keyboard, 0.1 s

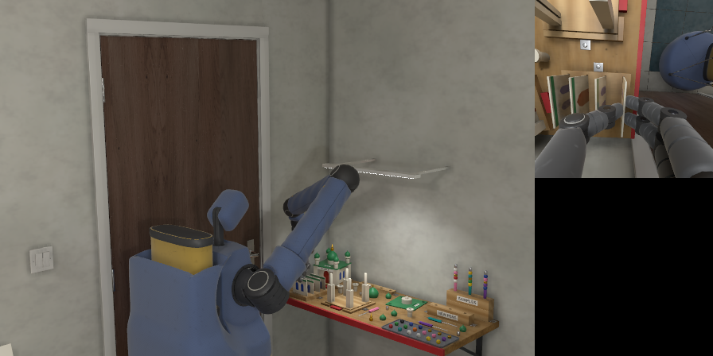R 136 947 3003, 0 100 -1, -74 -1 -68, 0, tips 0 -11 176, 15 9 177, -15 9 178. Base. Camera 1049, 0 16 99, 100 1 0

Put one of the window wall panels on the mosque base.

> r5
